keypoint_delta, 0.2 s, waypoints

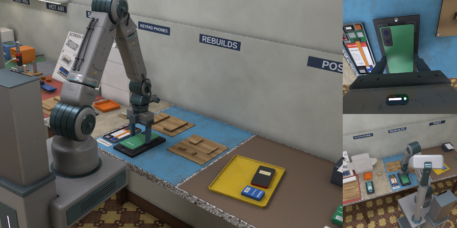R -103 734 1423, 0 100 0, 76 0 -65, 75. Base. Camera 771, 1 40 92, 100 -3 0

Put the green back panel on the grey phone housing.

R500501500503500497496500503 B500500500
